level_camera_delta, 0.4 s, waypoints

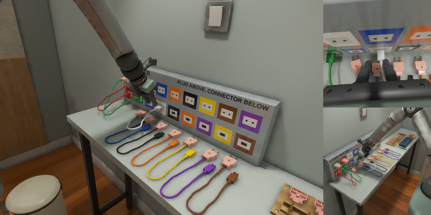R -31 307 734, 36 85 39, 73 0 -68, 32. Camera 403, 2 41 91, 100 -4 0

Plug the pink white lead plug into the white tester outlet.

R436539520497479501506
